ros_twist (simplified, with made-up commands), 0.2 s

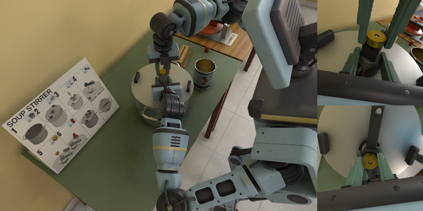R 535 34 242, -1 1 -100, -82 -58 1, 29. L 534 36 198, 55 -78 -30, -82 -57 -1, 39. Base. Camera 254 633 906, 27 -53 -80, -89 -45 0

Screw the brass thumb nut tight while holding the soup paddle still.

right_twist: {linear: {x: -0.003, y: 0.003, z: -0.001}, angular: {x: 0.00, y: 0.02, z: -2.07}}
right_gripper: {position: 0.000}
left_twist: {linear: {x: 0.000, y: 0.000, z: 0.000}, angular: {x: 0.00, y: 0.00, z: 0.00}}
left_gripper: {position: 0.029}
cmd_vel: {linear: {x: 0.000, y: 0.000}, angular: {z: 0.00}}
